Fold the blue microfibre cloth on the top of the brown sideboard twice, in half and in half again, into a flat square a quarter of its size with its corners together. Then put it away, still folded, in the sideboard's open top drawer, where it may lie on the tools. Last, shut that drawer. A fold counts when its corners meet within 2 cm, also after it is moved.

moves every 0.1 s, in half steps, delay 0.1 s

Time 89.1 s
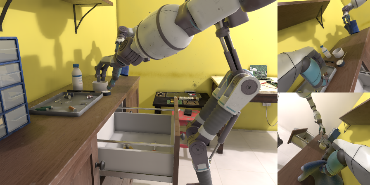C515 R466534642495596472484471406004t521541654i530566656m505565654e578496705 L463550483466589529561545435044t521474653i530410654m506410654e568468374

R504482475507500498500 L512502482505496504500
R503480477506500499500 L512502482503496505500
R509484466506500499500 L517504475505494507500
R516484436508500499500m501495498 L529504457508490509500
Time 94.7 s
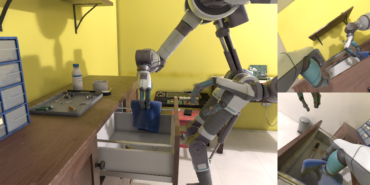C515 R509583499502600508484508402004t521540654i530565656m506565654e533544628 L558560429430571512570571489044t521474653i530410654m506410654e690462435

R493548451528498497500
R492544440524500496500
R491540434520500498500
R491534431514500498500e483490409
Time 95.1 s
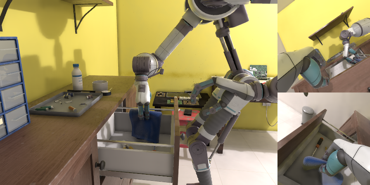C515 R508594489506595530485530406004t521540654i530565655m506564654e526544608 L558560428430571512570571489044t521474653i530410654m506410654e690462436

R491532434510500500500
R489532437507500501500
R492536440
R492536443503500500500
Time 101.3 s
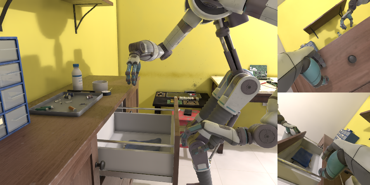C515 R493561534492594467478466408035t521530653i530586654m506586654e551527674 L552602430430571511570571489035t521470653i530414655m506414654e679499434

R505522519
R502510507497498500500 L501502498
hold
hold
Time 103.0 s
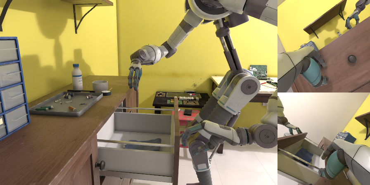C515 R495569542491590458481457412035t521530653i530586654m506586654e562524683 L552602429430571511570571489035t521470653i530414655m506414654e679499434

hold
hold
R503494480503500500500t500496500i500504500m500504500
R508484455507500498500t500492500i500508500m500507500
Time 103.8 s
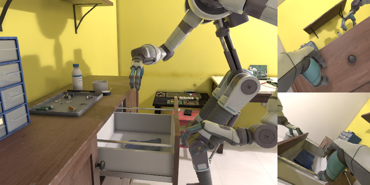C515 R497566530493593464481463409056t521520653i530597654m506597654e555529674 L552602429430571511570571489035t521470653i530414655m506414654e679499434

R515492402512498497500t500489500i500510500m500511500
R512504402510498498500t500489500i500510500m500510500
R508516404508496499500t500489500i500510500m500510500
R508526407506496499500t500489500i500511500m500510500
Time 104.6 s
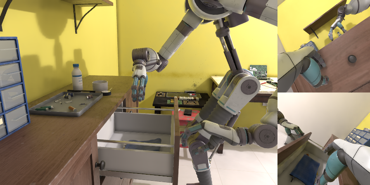C515 R502572489497597478483477404116t521490653i530626654m506627655e538545636 L552602429430571511570571489035t521470653i530414655m506414654e679499434

R505568445502500501500
R506574461502500501500t500499500
R504578475e512514479
R504580485e516514487
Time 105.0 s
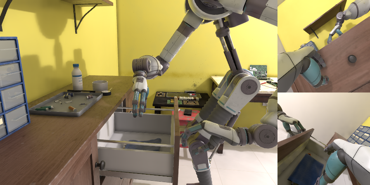C515 R503584479497598480484479404119t522486652i530630653m506630655e539550624 L552602429430571511570571489035t521470653i530414655m506414654e679499434

R501580493
R503580497
R501578496
R503578497
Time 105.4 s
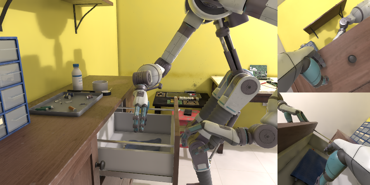C515 R503603477497598480484479403119t522486652i530630653m506630655e542553621 L552602429430571511570571489035t521470653i530414655m506414654e679499434

R503566497
R501550498
R500526497
R501510498
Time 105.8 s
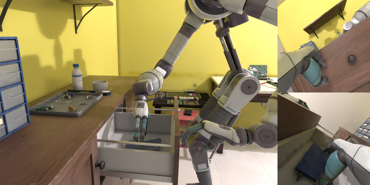C515 R504615477497598479484479404119t522486652i530630653m506630655e545555619 L552602429430571511570571489035t521470653i530414655m506414654e679499434

hold
hold
hold
R498504499
R498508499497500500500
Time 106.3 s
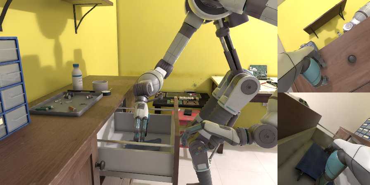C515 R504615476497598479484479404119t522486652i530630653m506630655e546555619 L552602429430571511570571489035t521470653i530414655m506414654e679499434

R498512499
R500512500497500500500
R501512498497500500500
R501510498
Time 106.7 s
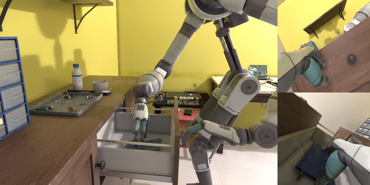C515 R503617476496597478484478404119t522486652i530630653m506630655e546555618 L552602429430571511570571489035t521470653i530414655m506414654e679499434

R500510500497500500500
R498508499
R500510500
R500508497
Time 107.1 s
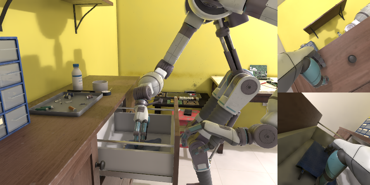C515 R504620476496597476484476404119t522486652i530630653m506630655e546555619 L552602429430571511570571489035t521470653i530414655m506414654e679499434

R500508500
R500506500
R500508500
R500508500
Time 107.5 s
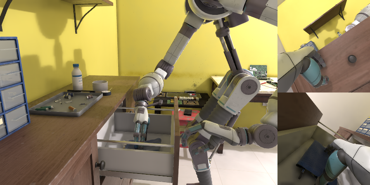C515 R504621476496597476484476404119t522486652i530630653m506630655e546556618 L552602429430571511570571489035t521470653i530414655m506414654e679499434

R500500500
hold
hold
Rt499500500
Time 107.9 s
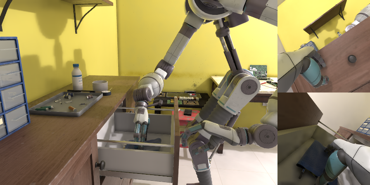C515 R504622476496597476484476404119t522486652i530630653m506630655e546556618 L552602429430571511570571489035t521470653i530414655m506414654e679499434

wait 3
R498498493
R497496488
R497496482
R498500483
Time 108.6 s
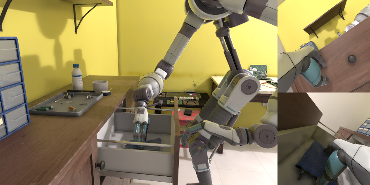C515 R503621474496597476484476404119t521486652i530630653m506630655e546556617 L552602429430571511570571489035t521470653i530414655m506414654e679499434

R498500483
R498500483
R497498482
R497500485
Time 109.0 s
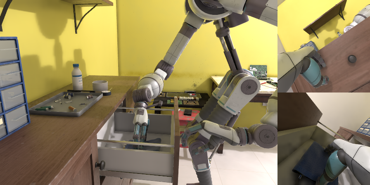C515 R503621471496597476484476404119t521486652i530630653m506630655e546556613 L552602429430571511570571489035t521470653i530414655m506414654e679499434

R497500485
R497500485
R499498489
hold
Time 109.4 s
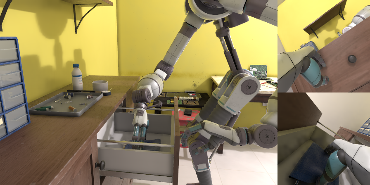C515 R502621468496597476484476404119t521486652i530630653m506630655e545556610 L552602429430571511570571489035t521470653i530414655m506414654e679499434

R500500500
hold
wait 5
R501490508t500502501i500496501m500499500
R502480517t500505501i500492501m500495500
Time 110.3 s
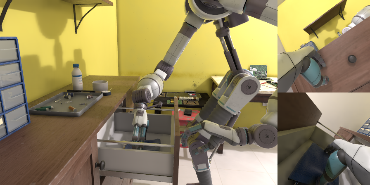C515 R502621467496597476484476404119t521486652i530630653m506630655e545556610 L552602429430571511570571489035t521470653i530414655m506414654e679499434

R503470515506500499500t500508501i500490501m500492500
R506464502511498499500t500509501i500490500m500490500
R506462487517498498500t500510500i500490500m500490500
R505464478521500496500t500510500i500490500m500489500
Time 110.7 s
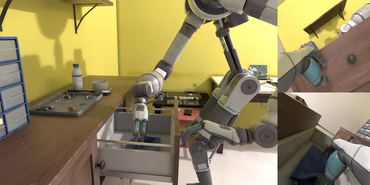C515 R503614469496598481485481403101t521496653i530616655m506620655e544556612 L552602429430571511570571489035t521470653i530414655m506414654e679499434

R504470473522500495500t500511500i500490500m500489500
R503476471522500495500t500510500i500490500m500489500
R502486468524500496500t500511500i500490500m500490500e465482438
R503494464524500496500t500510500i500495500m500495500e452470438
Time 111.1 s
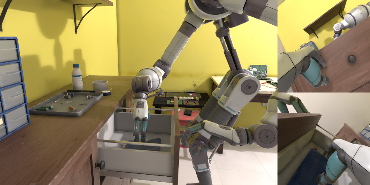C515 R504609465500600496484496401074t521510653i530603655m506606655e539554602 L552602429430571511570571489035t521470653i530414655m506414654e679499434

R502500463522500498500t500503500i500497500m500495500e445460438
R500502464521500496500t500503500m500496500e454464435
R503504464522500495500i500497500m500499500
R503506464522500495500t500508499i500494499m500498499
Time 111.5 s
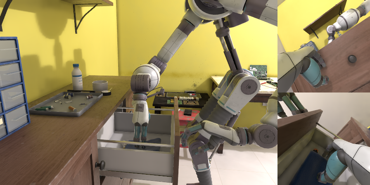C515 R504609458502599513484513402062t521516653i530598655m506599655e530547589 L552602429430571511570571489035t521470653i530414655m506414654e679499434

R500508464521502496500t500501500i500501500m500499500
R502518468520502498500i500502500
R502526476514500498500i500503500
R499530482511500499500e515500456
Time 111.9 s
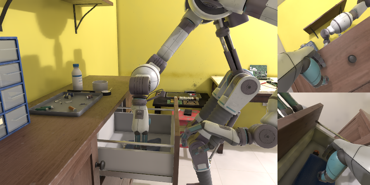C515 R504612452505596527483528405059t521519653i530598655m506598655e527543574 L552602429430571511570571489035t521470653i530414655m506414654e679499434

R499532489e519506467
R500532490504500501500e516504474
R499532494504500501500
R499530494
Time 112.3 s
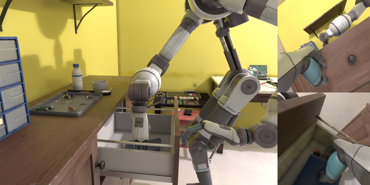C515 R504618450505595532483533407059t521518653i530598654m506598655e530543566 L552602429430571511570571489035t521470653i530414655m506414654e679499434

R500518497
R500506500500500500500
hold
hold
R499500502504500498500t500502500i500498500m500498500
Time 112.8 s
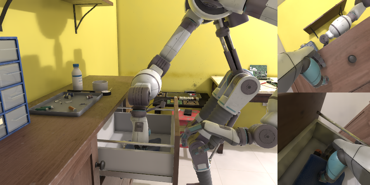C515 R504621450506594533483534407059t521518653i530598654m506598655e531543564 L552602429430571511570571489035t521470653i530414655m506414654e679499434

R500500503508500499500t500505500i500495500m500495500
R502500504510500498500t500505500m500495500
R502502504508500499500t500505500i500495500m500495500
R499500504508500499500t500504500i500495500m500495500
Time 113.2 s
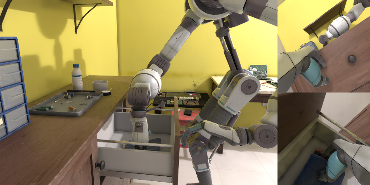C515 R504621450507593537484538409052t521522653i530594654m506594655e531542562 L552602429430571511570571489035t521470653i530414655m506414654e678499434

R500500503508500499500t500504500i500496500m500495500
R500502503510500498500t500504500i500496500m500495500
R501502506510500498500t500504500i500496500m500495500
R502500504507498498500t500504500i500496500m500495500
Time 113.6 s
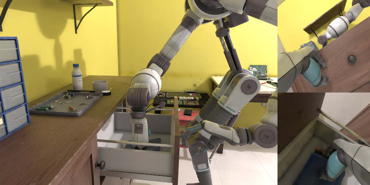C515 R504622452508590543484544412041t521527653i530589654m506588655e531540558 L552602429430571511570571489035t521470653i530414655m506414654e679499434

R502498504506498499500t500504500i500496500m500495500
R501498506t500505500i500496500m500495500
R499496504t500505500i500496500m500495500
R499496504t500505500i500496500m500495500
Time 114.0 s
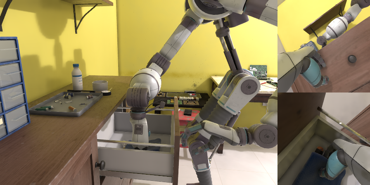C515 R504621453508588547485547413030t522531653i530583654m506581655e530539557 L552602429430571511570571489035t521470653i530414655m506414654e679499434

R501496506503500500500t500505500i500496500m500494500
R501496506t500505500i500496500m500494500
R502496504t500505500i500496500m500494500
R502496504t500505500i500496500m500494500
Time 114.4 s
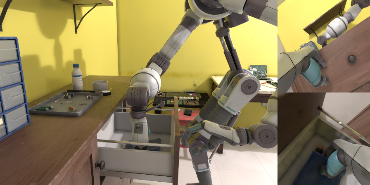C515 R504620454508587548485549414018t522538653i530578654m506574655e530539557 L552602429430571511570571489035t521470653i530414655m506414654e679499434

R501496506t499505500i500495500m500494500
R501496506t499506499i500495500m500494499
R501498506t500507499i500495500m500494499
Rt500507499i500494500m500494499
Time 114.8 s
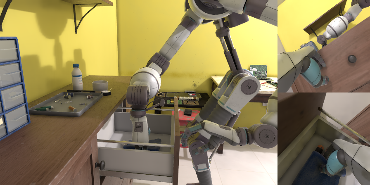C515 R505619455508587548485549414010t521541654i530574655m506569655e529540559 L552602429430571511570571489035t521470653i530414655m506414654e679499434

Rt500502499i500494499m500496499
Ri500493499m500499499
Ri500493500
Ri500494499
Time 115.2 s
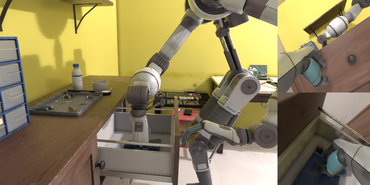C515 R505619455508587548485549414007t521540654i530569655m506566655e529540559 L552602429430571511570571489035t521470653i530414655m506414654e679499434

Rt501505499m500498499
Rt501511497i499493497m500495498
Rt502518496i499492497m501494498
Rt502522494i499490496m501494497
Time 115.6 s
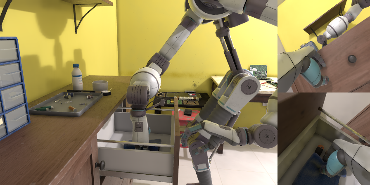C515 R505619455508587548485549414005t520538654i529563655m506565655e529540559 L552602429430571511570571489035t521470653i530414655m506414654e679499434

Rm501494497
Ri500490496
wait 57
R501480508492500501500
R502460517486500502500
R498446524482500503500
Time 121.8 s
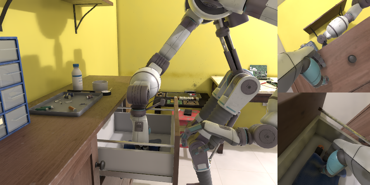C515 R505618455508588546485547413004t521539654i530563655m506565655e529540561 L552602429430571511570571489035t521470653i530414655m506414654e678499434

R500440523479500504500e485510573
R500434523478502502500
R501428521478502502500
R499422520476500504500e485500570
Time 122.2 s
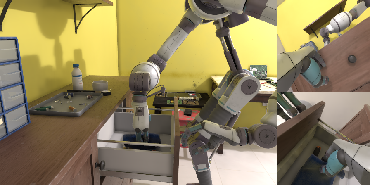C515 R505608459506594535484535408004t520539654i530563655m506565655e527543576 L552602429430571511570571489035t521470653i530414655m506414654e679499434

R500416516476500504500e465480569
R498410512476500504500e465474559
R499406504479500501500e458464549
R501400498484500500500e449454531
